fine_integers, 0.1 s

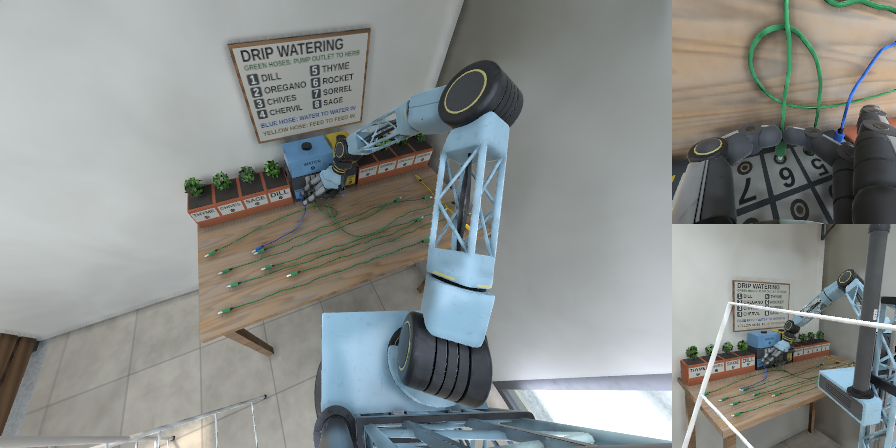R 736 238 833, 1 37 -93, -34 87 35, 0, tips 0 -15 158, 30 105 172, 0 8 160, -30 94 176. Base. Head -2 54. Camera 13 201 1605, 59 -2 -81, -3 -100 0
73601,23798,83330,-5169,29702,5761,0,0,-1503,15835,3034,10509,17218,0,819,16040,-3034,9373,17647,0,0,0,-277,9378

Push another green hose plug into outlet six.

74273,24089,83618,-5848,29457,5825,19,0,-929,15502,3034,10755,17055,0,-131,15490,-3034,9473,17647,-4,0,-1,-284,9378
